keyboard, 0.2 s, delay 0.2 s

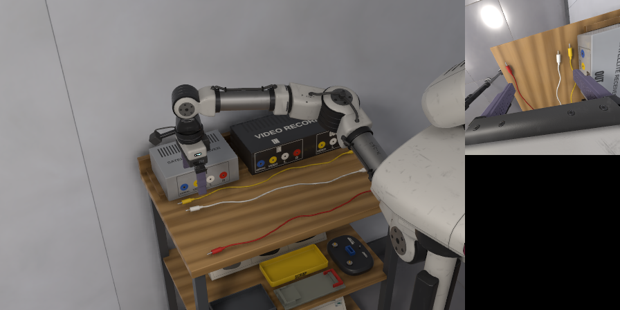R -149 981 1246, 0 100 0, -37 0 93, 110. Base. Camera 1143, -3 59 80, 100 5 0

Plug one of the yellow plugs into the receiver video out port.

> a4 f16 w9 i1 x40
